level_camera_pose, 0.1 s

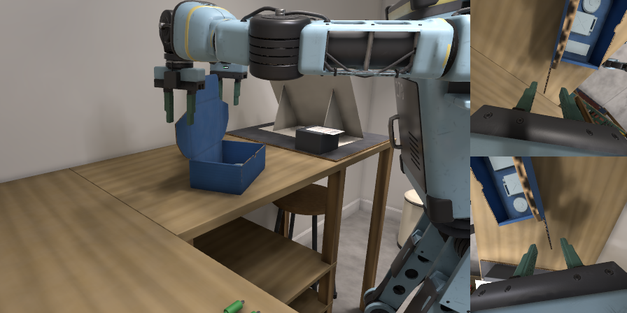R -24 158 1123, -4 100 1, -93 -4 36, 46. L -133 159 824, -4 100 1, 94 4 -35, 44. Base. Camera 359, 0 30 96, 100 0 0
R494539531496600501407496536046 L467540456496600501594504465044 B500500500

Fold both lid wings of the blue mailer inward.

R494542531499600500407499536042 L467542456499600500594501465044
